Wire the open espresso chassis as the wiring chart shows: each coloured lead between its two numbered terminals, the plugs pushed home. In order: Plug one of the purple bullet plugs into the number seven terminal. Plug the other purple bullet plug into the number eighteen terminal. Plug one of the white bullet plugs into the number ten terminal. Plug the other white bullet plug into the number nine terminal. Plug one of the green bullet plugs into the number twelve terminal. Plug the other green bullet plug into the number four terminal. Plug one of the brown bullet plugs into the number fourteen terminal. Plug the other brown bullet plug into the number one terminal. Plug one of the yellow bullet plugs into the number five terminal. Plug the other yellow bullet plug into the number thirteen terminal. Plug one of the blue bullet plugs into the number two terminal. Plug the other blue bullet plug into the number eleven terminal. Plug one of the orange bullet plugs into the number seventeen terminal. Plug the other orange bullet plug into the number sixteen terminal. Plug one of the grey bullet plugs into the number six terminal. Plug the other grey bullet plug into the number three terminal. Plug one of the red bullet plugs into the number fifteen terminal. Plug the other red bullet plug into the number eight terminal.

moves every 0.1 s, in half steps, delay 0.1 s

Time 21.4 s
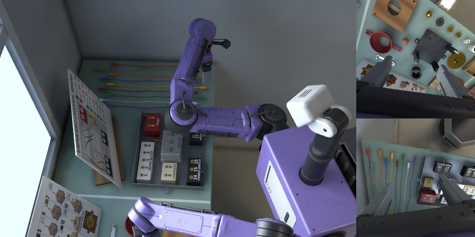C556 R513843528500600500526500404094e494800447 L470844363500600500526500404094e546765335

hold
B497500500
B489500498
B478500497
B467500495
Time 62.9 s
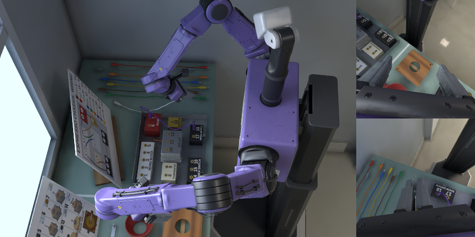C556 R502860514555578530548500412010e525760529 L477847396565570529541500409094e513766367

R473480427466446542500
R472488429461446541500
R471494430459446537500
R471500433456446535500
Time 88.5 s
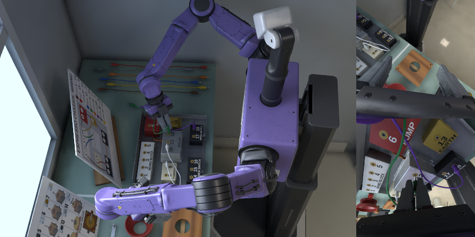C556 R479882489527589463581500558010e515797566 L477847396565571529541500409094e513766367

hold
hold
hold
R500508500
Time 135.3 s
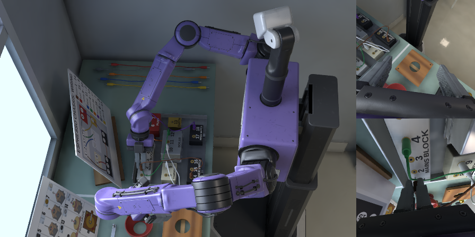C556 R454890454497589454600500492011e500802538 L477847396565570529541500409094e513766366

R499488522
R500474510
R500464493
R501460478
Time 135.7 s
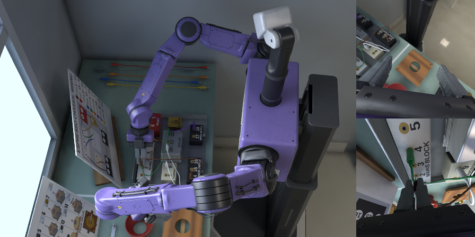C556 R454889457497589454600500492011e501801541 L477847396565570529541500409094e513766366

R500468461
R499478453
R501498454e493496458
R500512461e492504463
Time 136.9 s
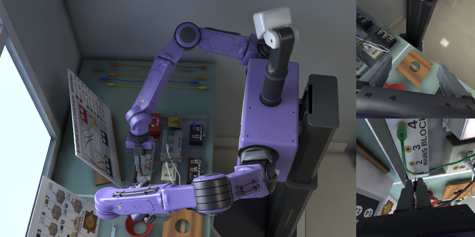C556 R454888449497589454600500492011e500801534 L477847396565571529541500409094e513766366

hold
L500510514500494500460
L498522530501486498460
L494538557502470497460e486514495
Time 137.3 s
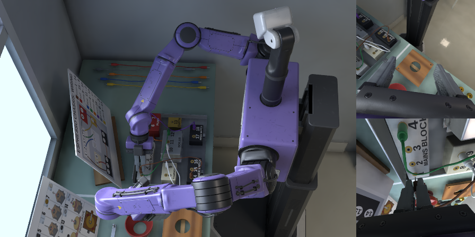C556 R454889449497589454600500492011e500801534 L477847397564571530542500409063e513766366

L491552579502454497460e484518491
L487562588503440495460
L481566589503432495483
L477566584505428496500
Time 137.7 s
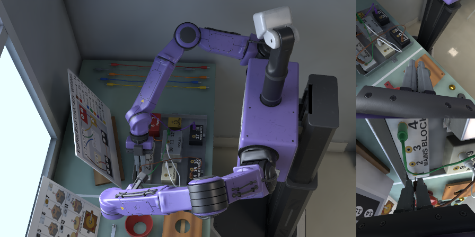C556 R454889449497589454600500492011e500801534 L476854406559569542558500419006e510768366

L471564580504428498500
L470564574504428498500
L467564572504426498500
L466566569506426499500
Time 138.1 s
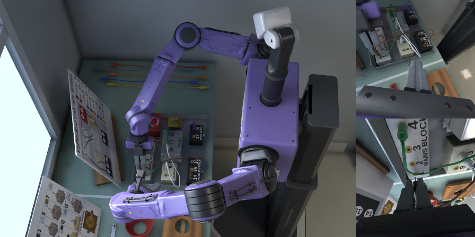C556 R454889449497589454600500492011e500801534 L472864419541567562584500445000e508771364

L464568568506426499500
L464574572507426500500
L464582575507430500500
L469592579506446499500
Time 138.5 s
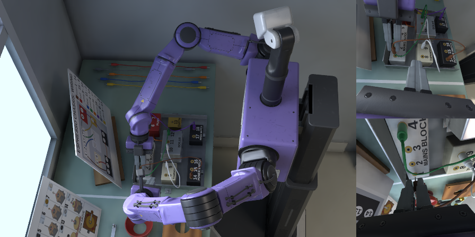C556 R454888449497589454600500492011e500801534 L466876432511563577599500486000e506776361

L478598577504464501500
L488584565
L496564551502490501500
L503538541
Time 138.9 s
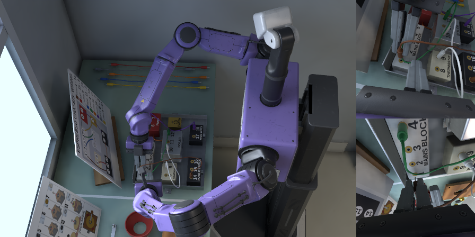C556 R454889449497589454600500492011e500801534 L462889442497562579600499504000e498790359

L505520538
L505508538
L504502537
L501502533
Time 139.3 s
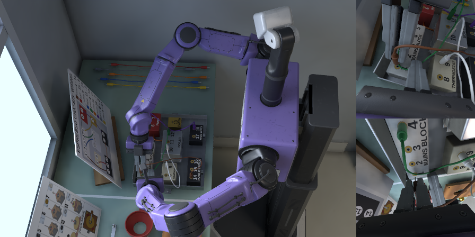C556 R454888449497589454600500492011e500801534 L463893449496561579600500506000e495796360

L502500528
hold
hold
hold
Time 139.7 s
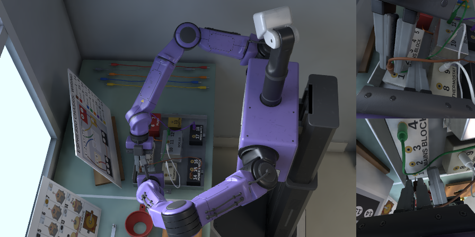C556 R454889449497589454600500492011e500801534 L463894453495561579600500506000e493797362

L500500503
hold
hold
R502504501 L500500500
R502510501499500502500
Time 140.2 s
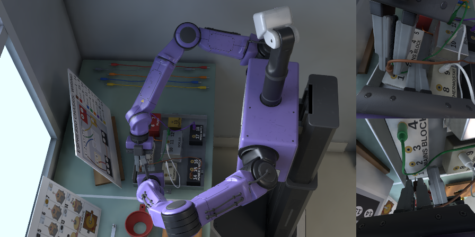C556 R454889449497589454600500492011e500801534 L463894454495561579600500506000e493797362

R502518501
R500520500
R500516500
hold
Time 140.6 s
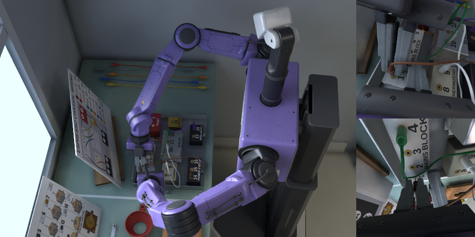C556 R454891449496588453600500492011e500802534 L463894454495561579600500506000e493797362

hold
hold
R500512500
R500520500
R500526500
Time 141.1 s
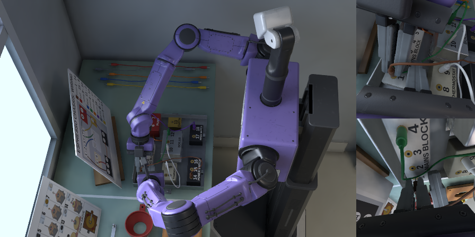C556 R454892449496588453600500492011e499803534 L463894454495561579600500506000e493797362

R500526500
R500522500
hold
R500516500
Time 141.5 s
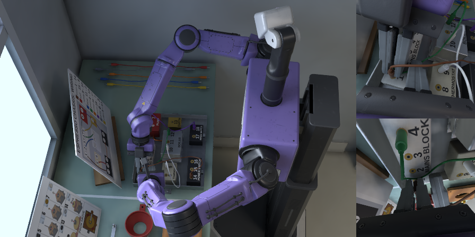C556 R454893449496588452600501492011e499804534 L464893454495561579600500506000e493797362

hold
hold
R500506500 L498492486
R500500500500500500510 L497482469
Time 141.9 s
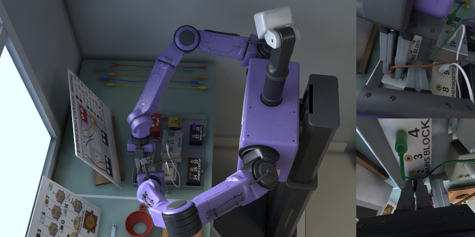C556 R454894449496588452600500492011e499805534 L463893454495561579600500506000e493797362

R502500501500500500509 L495456441500506500500
R502496501 L495432416502514501500
R500484503 L494408401503526500500
R503468507 L496396392503538500500
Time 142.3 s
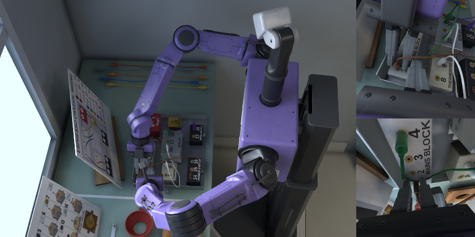C556 R454894449496588452600500492020e499804535 L463888447497561579600500504000e497791360

R501440516 L497390390503550500500
R502412528 L498390388501558498500
R504386549 L498390388502560497500
R507372571501500498500 L498390391502562497500
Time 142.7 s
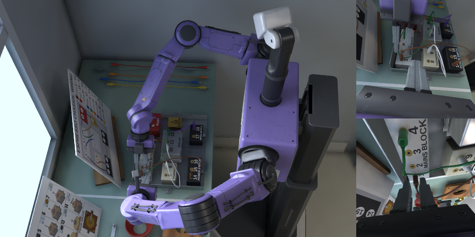C556 R454889451496588452600501492020e501800538 L462874432511559580599501486000e506779359

R510370593508504499500 L498396398502558497500
R514378612517510497500 L497406407502550497500
R519398629528522495500 L499426426501538498500
R524420639539536490500 L499448446501526498500
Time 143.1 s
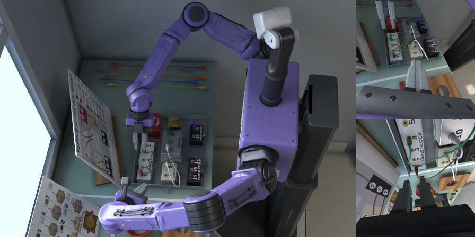C556 R455867464495589455600501490020e508788548 L461856415538558572589500454000e508776359

R530442641545546488500e573404507 L500468468501516498500
R531460640549552483500e566414490
R532478635550556481500
R531490630549558479500 L500500497500502500500
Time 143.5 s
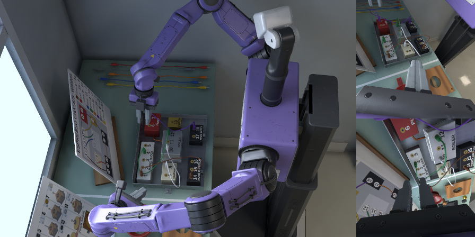C556 R458857482492596473596500473020e520773552 L461849408545557568583500445000e508776359

R533502623547558475500
R535510620545558471500
R538518617543558467500 L500500500
R540524614540558464500
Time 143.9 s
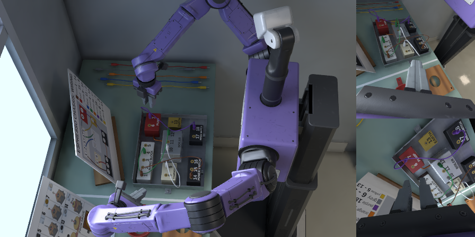C556 R464856504501600501582500443020e525766548 L461849407546557568582500443000e508776359

R541530612536558462500
R543536609533558460500
R546544608530558457500
R550550606527558455500
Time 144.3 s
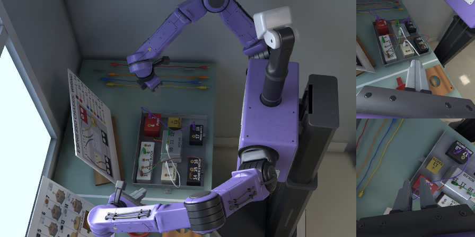C556 R470860521523596517561499421020e523766545 L461849407546557568582500443000e508776359

R554558607523558453500
R560566606521558453500
R567576606516558453500
R576584605512556455500
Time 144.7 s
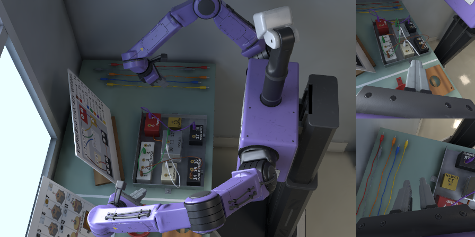C556 R478869538551584517533499406020e516774546 L461849407546557568583500443000e508776359

R583590598508552457500
R587592588505546462500
R579580568502536472500
R561562548502526484500
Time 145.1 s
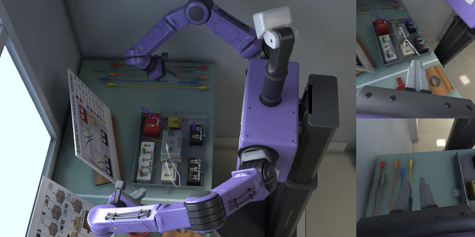C556 R490882553572569503504500400020e511786553 L461849407546557568583500444000e508776359

R539538528e502522521
hold
hold
hold
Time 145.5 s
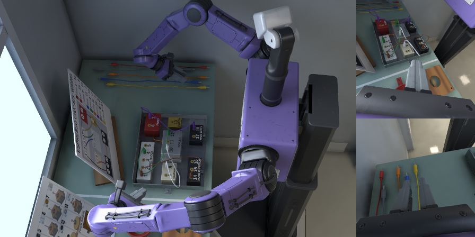C556 R497890559577564495493500400020e511792558 L461849408546557568582500443000e508776359

hold
hold
R520508499498500499500
R544518497498500496500
R574532496498500489500
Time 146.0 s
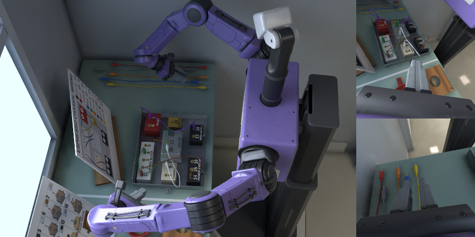C556 R498890559577564495493500400020e511792558 L461849407546557568582500443000e508776359

R592544494497500483500
R589554495497500480500
R572558495498500482500
R547550496499500487500
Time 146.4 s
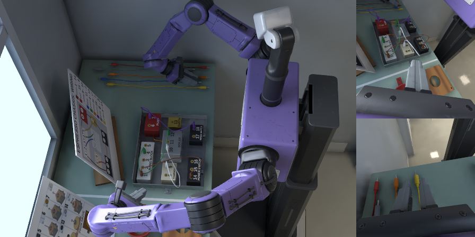C556 R510896559581558494493500400020e512794561 L461849407546557568582500443000e508776359

R527540497500500493500
R511524498
hold
hold
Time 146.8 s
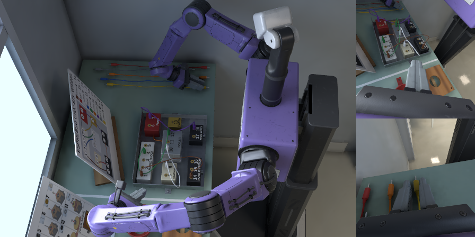C556 R516903558584553494493500400020e510800561 L461849407546557568582500443000e508776359

hold
R500500500500500500481
hold
hold
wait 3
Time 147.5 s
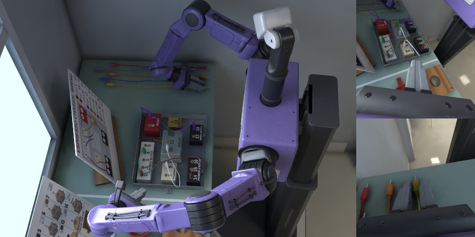C556 R516904558584553494493500400017e510801561 L461849407546557568582500443000e508776359

hold
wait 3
R498488499
R496470495
R487442484
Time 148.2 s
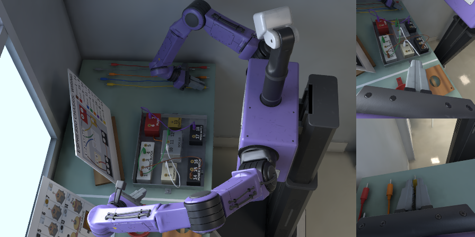C556 R516904558584553494493500400009e510801561 L461849407546557568582500443000e508776359

R476416468499498502500
R458398446500486507500
R445392425499472512500
R438396407498458523500
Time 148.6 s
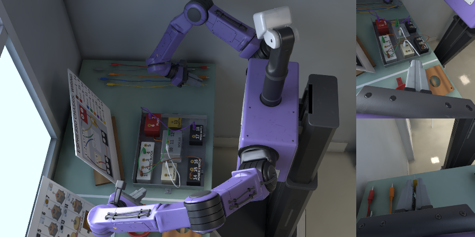C556 R513893554584555495494499400009e512792559 L461849408546557568582500443000e508776359

R435402398497448532500
R436414396494442540500
R438422397490440542500
R438432400486440544500
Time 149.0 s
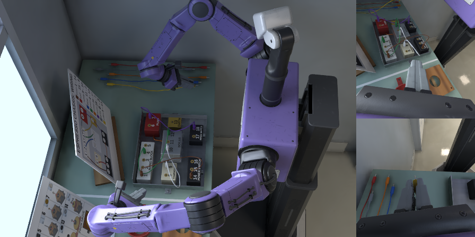C556 R503877539573567514520499402009e515777549 L461849407546557568582500443000e508776359

R439440403482440543500
R440446404477440543500
R442452405473442542500
R442456408470442540500e537466496
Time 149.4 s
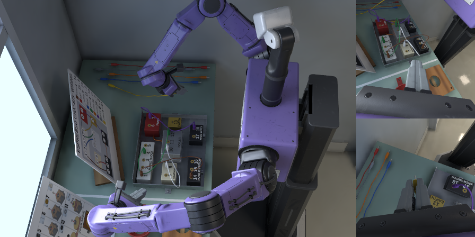C556 R493868524549583528550500414009e521767542 L461849407546557568582500443000e508776359

R443462411465444539500e531474507
R439466413462444537500
R439472413457446536500
R435480415454448534500
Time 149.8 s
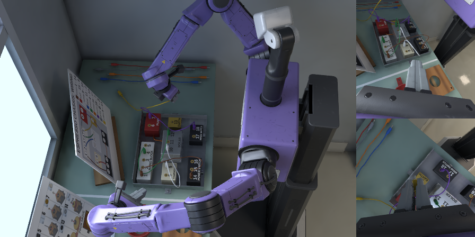C556 R484861510522595523574500433009e526762542 L461849407546557568582500443000e508776359

R434486417448450532500
R431496417445454530500
R426508418440462529500
R423528419435474530500
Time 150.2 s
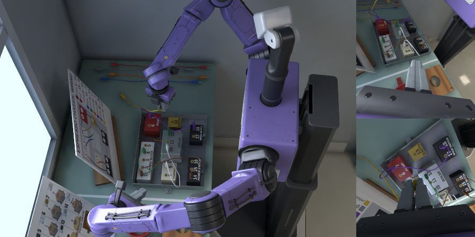C556 R475859497501600502590499456009e526765549 L461849407546557568582500443000e508776359

R419550424432486528500
R426584435431496525500
R436610452438500522500
R454622475454502517500
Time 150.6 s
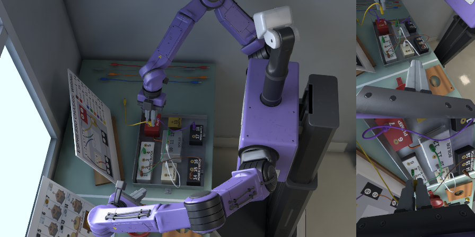C556 R463865484489594468595500468009e520778559 L461849407546557568583500444000e508776359

R473618493
R488594504487502505500
R497570508
R503542507
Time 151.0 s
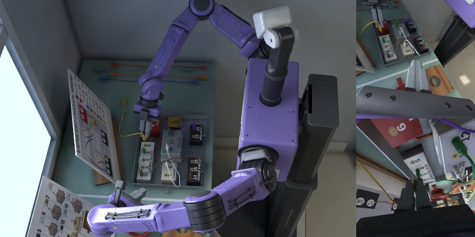C556 R457882481483585450595500467009e514794564 L461849408546557568583500444000e508776359

R501522506
hold
hold
hold
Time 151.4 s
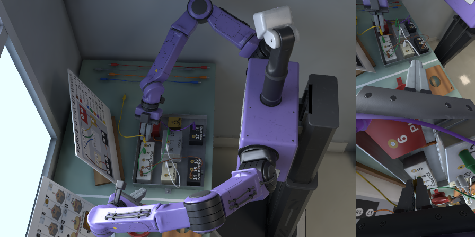C556 R457887482482584449594500467009e513797564 L461849407546557568582500443000e508776359

hold
R502510501
R502516501
R500524500
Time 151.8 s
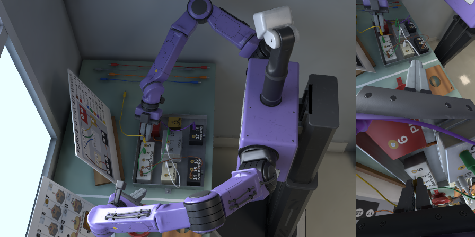C556 R457887482482584449594500467009e513797564 L461849407546557568582500443000e508776359

R500524500
R500518500
hold
hold
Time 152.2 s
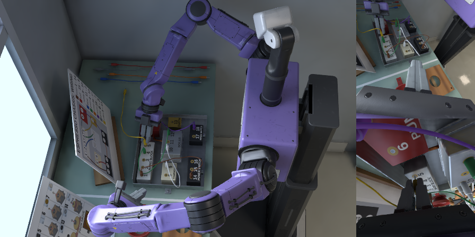C556 R457891482482584449594500467009e512799564 L461849407546557568582500443000e508776359

hold
hold
R500512500
R500520500
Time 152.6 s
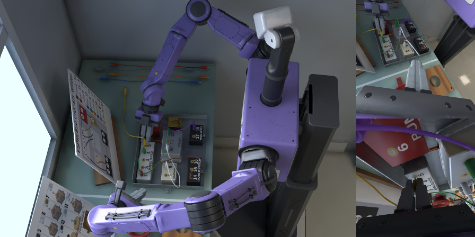C556 R457891482482584449594500467009e512799564 L461849407546557568582500443000e508776359

R500526500
R500526500
R500524500
hold
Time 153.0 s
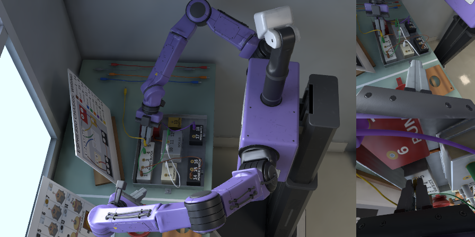C556 R457892482482584448594500467009e512800564 L462849407546557568582500443000e508776359

hold
hold
R500512500
R500508500501500498500
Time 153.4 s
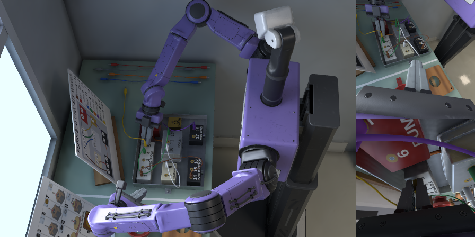C556 R457894482482583448594500467009e511801564 L462849407546557568582500443000e508776359

R502502501500500500510
hold
hold
R500496500
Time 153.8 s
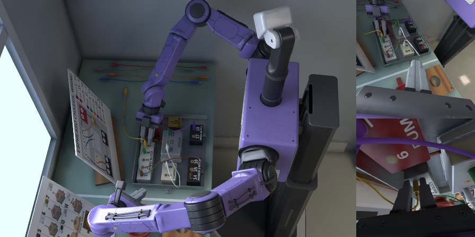C556 R457894482482583448594500467019e512801564 L461849407546557568582500443000e508776359

R500494500
R500484503
R500470507
R502438518504500498500
